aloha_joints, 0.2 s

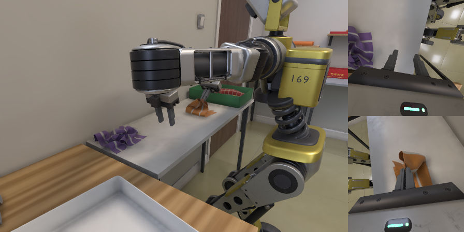R joints 58 69 -75 103 -58 54 -72, 411 -199 83, 5 74 -67, 100 -7 -1, 3. L joints 101 81 -107 133 -84 74 -40, 306 250 123, -1 -24 -97, -100 1 1, 42. Torso joints 335. Base. Camera -150 805 413, 57 -75 -35, -79 -61 1
[1.768, 1.415, -1.873, 2.324, -1.460, 1.286, -0.701, 0.39, 1.013, 1.210, -1.308, 1.803, -1.014, 0.948, -1.254, 0.03, 0.335, 0.000, 0.000, 0.000]

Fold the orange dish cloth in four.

[1.768, 1.414, -1.873, 2.324, -1.460, 1.287, -0.700, 0.39, 0.900, 1.217, -1.264, 1.691, -0.815, 0.967, -1.513, 0.00, 0.335, 0.000, 0.000, 0.000]
